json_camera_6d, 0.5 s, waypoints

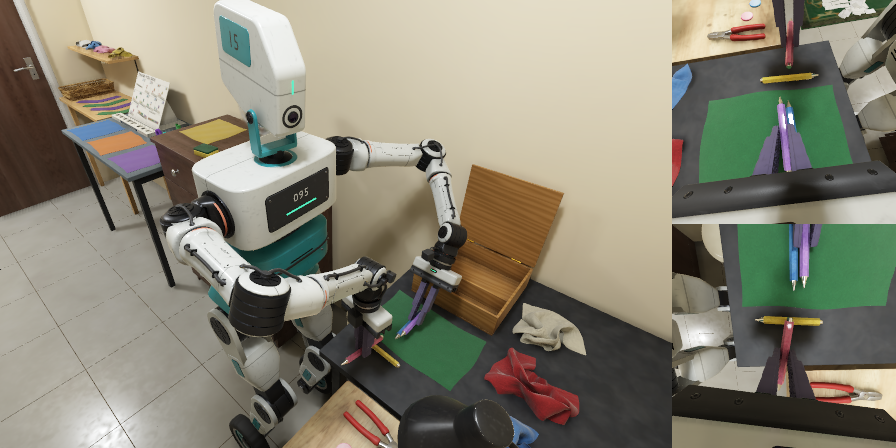R 70 319 973, -1 82 58, 61 46 -64, 15. L 228 268 1079, -34 92 18, -74 -38 55, 15. Base. Camera 883, 0 -82 -58
{"right": {"position": [0.070, 0.319, 0.973], "rotation": [0.791, -0.347, 0.503, 0.611, 0.459, -0.645], "gripper": 0.015}, "left": {"position": [0.228, 0.268, 1.079], "rotation": [-0.580, -0.055, -0.813, -0.739, -0.385, 0.553], "gripper": 0.015}, "base": [0.000, 0.000, 0.000]}

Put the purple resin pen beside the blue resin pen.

{"right": {"position": [0.070, 0.319, 0.973], "rotation": [0.791, -0.347, 0.503, 0.611, 0.459, -0.645], "gripper": 0.010}, "left": {"position": [0.228, 0.275, 1.084], "rotation": [-0.580, -0.055, -0.813, -0.739, -0.385, 0.553], "gripper": 0.010}, "base": [0.000, 0.000, 0.000]}
